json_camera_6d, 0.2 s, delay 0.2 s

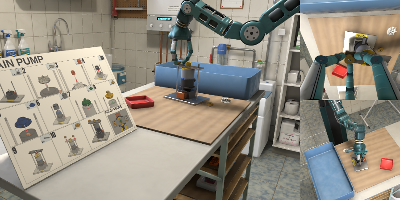R 128 -176 1270, -2 96 28, 44 26 -86, 28, tips 0 -23 152, 19 11 152, -19 11 153. Base. Camera 371, 2 -96 -29
{"arm": {"position": [0.128, -0.176, 1.270], "rotation": [0.898, -0.104, 0.428, 0.440, 0.260, -0.860], "gripper": 0.028, "thumb": [0.000, -0.023, 0.152], "index": [0.019, 0.011, 0.152], "middle": [-0.019, 0.011, 0.153]}, "base": [0.000, 0.000, 0.000]}

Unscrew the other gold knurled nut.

{"arm": {"position": [0.127, -0.176, 1.271], "rotation": [0.895, 0.141, -0.423, -0.445, 0.248, -0.860], "gripper": 0.021, "thumb": [0.000, -0.020, 0.152], "index": [0.016, 0.009, 0.152], "middle": [-0.016, 0.010, 0.152]}, "base": [0.000, 0.000, 0.000]}
